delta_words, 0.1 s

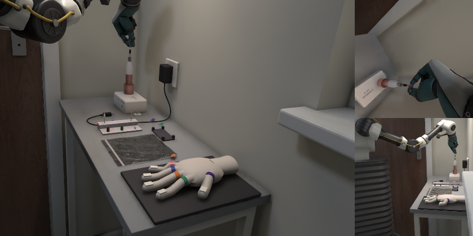R -149 124 1050, 33 92 21, -70 9 71, 0, tips 15 37 124, 16 56 125, 6 44 69, -10 41 61, -21 40 55. Base. Camera 345, 3 34 94, 100 -9 0

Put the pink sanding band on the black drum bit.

R down 2 near 1 tipleft 1t500504499i500497499m500500500r500500500l501500501 B500500500
